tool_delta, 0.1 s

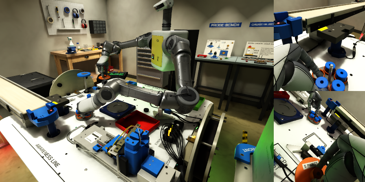R -255 330 1068, 0 100 0, -36 0 -93, 12, tips 15 31 134, 16 70 135, 7 48 68, -11 47 60. L -270 408 655, -22 81 54, 93 0 38, 13, tips 15 -31 134, 17 -70 135, 7 -49 68, -11 -46 60. Base. Camera 450, 0 40 92, 100 0 0

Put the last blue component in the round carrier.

R500500500500500500488t502510498i502489497m500500500r500500500 L498500503500500500487t503490498i501510497m500500499r500500500 B500500500
